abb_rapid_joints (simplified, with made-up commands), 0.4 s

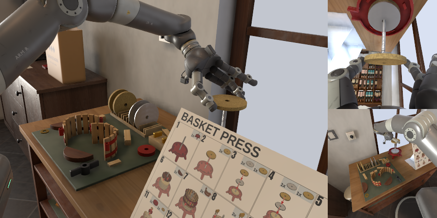R joints -44 50 -18 58 -66 98 -16, 729 215 1027, 33 -69 -64, 90 43 0, 105, tips 0 -58 176, 30 126 155, 0 71 179, -30 126 156. Torso joints 671. Base. Camera 345 -508 1316, 25 89 -38, 97 -26 3
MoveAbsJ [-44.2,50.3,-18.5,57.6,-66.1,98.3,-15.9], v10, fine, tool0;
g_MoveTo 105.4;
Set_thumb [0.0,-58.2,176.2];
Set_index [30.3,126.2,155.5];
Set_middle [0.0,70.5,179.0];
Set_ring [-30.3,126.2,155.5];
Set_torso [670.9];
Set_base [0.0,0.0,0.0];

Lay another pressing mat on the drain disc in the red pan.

MoveAbsJ [-44.0,50.8,-17.4,61.3,-64.9,94.5,-11.4], v100, fine, tool0;
g_MoveTo 90.7;
Set_thumb [0.0,-39.3,175.0];
Set_index [30.3,126.3,155.4];
Set_middle [0.0,45.4,180.3];
Set_ring [-30.3,126.3,155.4];
